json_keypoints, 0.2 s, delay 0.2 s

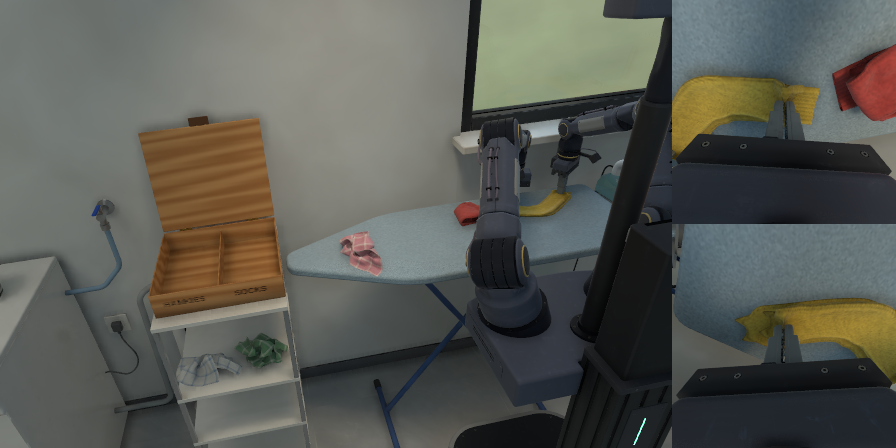R 585 -310 920, 0 0 -100, -58 81 0, 2. L 554 -100 920, 0 0 -100, 35 94 0, 3. Base. Camera -713 662 1745, 84 -12 -53, -18 -98 -7
{"right": {"points": [584.5, -309.6, 1039.8, 590.9, -318.9, 919.8, 578.2, -301.0, 919.8]}, "left": {"points": [554.2, -100.0, 1039.6, 558.1, -88.8, 919.6, 550.0, -110.2, 919.5]}, "base": [0.0, 0.0, 0.000]}

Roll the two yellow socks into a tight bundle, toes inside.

{"right": {"points": [585.2, -309.6, 1033.2, 590.9, -318.1, 913.2, 579.3, -301.8, 913.2]}, "left": {"points": [554.6, -100.7, 1033.4, 557.8, -90.9, 913.5, 550.8, -109.6, 913.4]}, "base": [0.1, 0.0, 0.000]}
